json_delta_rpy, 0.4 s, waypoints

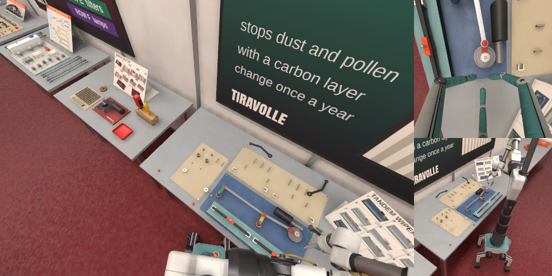R 188 -506 101, 5 -1 -100, 43 -90 3, 34, tips 0 -23 200, 20 12 200, -20 11 199. Base. Camera 42 -5 1178, 55 8 -83, 13 -99 -1

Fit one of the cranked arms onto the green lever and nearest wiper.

{"arm": {"position": {"x": 0.8, "y": 0.6, "z": 0.4}, "grip": 0.20, "thumb": {"thumb_x": 0.0, "thumb_y": -0.2, "thumb_z": 0.1}, "index": {"index_x": 0.4, "index_y": 0.1, "index_z": 0.1}, "middle": {"middle_x": -0.4, "middle_y": 0.1, "middle_z": 0.1}}, "base": {"forward": -20.7, "left": -56.4, "turn_left": 6.0}}
